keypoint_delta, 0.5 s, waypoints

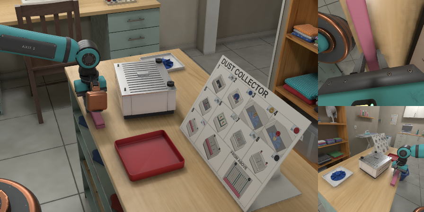R -249 758 1173, 0 100 0, 93 0 38, 31. Camera 775, 0 54 84, 100 -1 0

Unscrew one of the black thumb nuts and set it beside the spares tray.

R501487500475501491522501510
